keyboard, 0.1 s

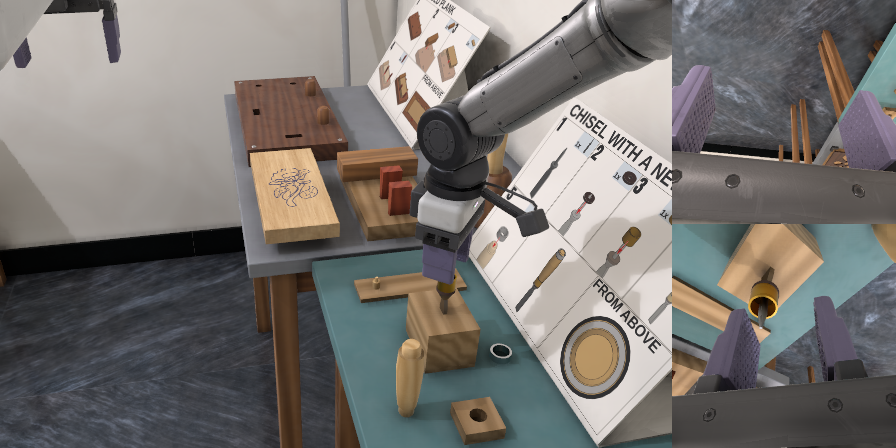R 139 463 662, 0 100 0, -48 0 -88, 43. L -321 236 772, 0 100 0, 98 0 19, 94. Camera 623, 0 53 85, 100 0 0

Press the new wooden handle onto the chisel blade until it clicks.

R> a9 r1 s19 z9
